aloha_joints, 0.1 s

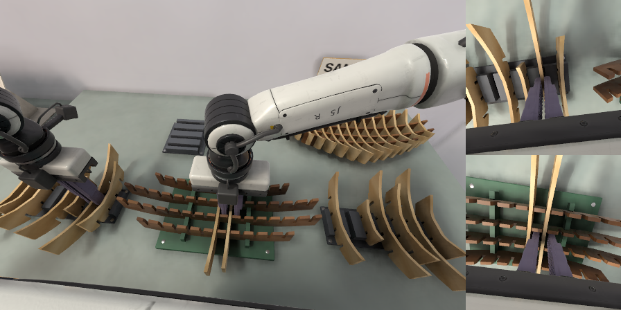R joints 101 7 -105 109 -84 73 -80, 325 29 42, 0 0 -100, 0 -100 0, 17. L joints 114 85 -121 129 -93 83 43, 324 358 41, 0 0 -100, 0 -100 0, 5. Torso joints 365. Base. Camera 145 7 468, 62 6 -78, 9 -100 0
[1.988, 1.486, -2.117, 2.250, -1.625, 1.445, 0.758, 0.04, 1.769, 0.118, -1.838, 1.904, -1.458, 1.279, -1.400, 0.13, 0.365, 0.000, 0.000, 0.000]

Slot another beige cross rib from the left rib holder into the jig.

[1.988, 1.485, -2.117, 2.250, -1.625, 1.445, 0.759, 0.00, 1.769, 0.118, -1.838, 1.904, -1.458, 1.279, -1.400, 0.13, 0.365, 0.000, 0.000, 0.000]
